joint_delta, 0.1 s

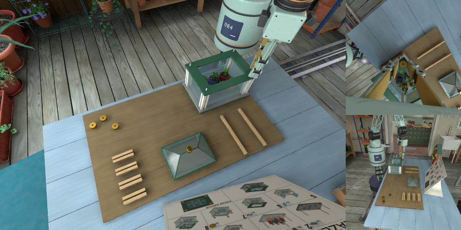R joints -32 27 129 0 24 100, 514 299 181, 0 0 -100, 93 38 0, 34. Torso joints 167. Base. Camera 1099 393 680, -37 -34 -86, -66 75 -1

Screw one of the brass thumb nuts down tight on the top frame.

R500500500500500290500 B500500500
